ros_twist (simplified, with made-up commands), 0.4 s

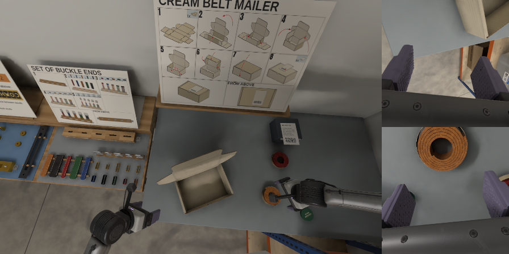R 158 -408 105, 0 0 -100, 98 21 0, 94. L 176 166 159, 10 -46 -88, -41 -83 39, 80. Base. Head -8 69. Camera 215 -8 887, 36 -5 -93, -14 -99 0

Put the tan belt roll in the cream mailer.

right_twist: {linear: {x: -0.011, y: 0.045, z: -0.091}, angular: {x: 0.00, y: 0.00, z: 0.00}}
right_gripper: {position: 0.094}
left_twist: {linear: {x: 0.001, y: 0.000, z: 0.000}, angular: {x: 0.00, y: 0.00, z: 0.00}}
left_gripper: {position: 0.080}
cmd_vel: {linear: {x: 0.000, y: 0.000}, angular: {z: 0.000}}
head: {pan: 0.00, tilt: 0.00}
